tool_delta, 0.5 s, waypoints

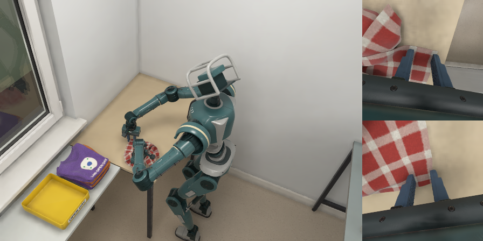R -205 1636 1446, -1 100 1, -99 -1 17, 28. L -135 1636 1234, 0 100 0, -51 0 -86, 32. Base. Camera 1649, 5 70 71, 100 -7 0

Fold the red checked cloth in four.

R500500504500499499495 L500500503500501499490 B500500500
